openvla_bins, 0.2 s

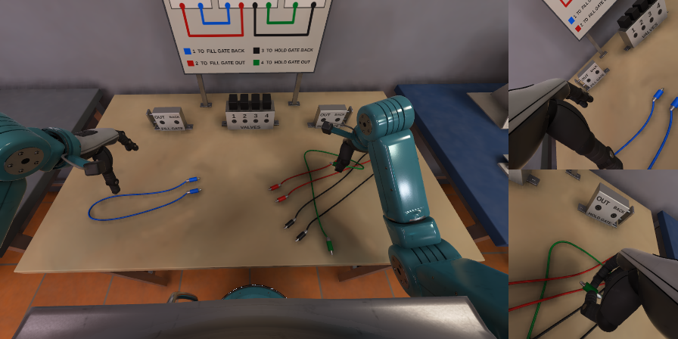R 234 -4 574, -16 76 63, 44 -52 73, 0, tips 18 36 106, 19 56 108, 6 45 62. L -301 -8 474, 0 56 83, 2 83 -56, 96, tips 15 12 123, 21 -106 124, 4 -106 125. Base. Head -1 56. Camera 521, 0 -56 -83

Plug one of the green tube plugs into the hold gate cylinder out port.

127 116 135 123 149 168 1 128 128 128 128 128 128 128 128 128 128 128 128 128 128 128 255 128 128 128 128 128 128 128 128 128 128 128 128 128 128
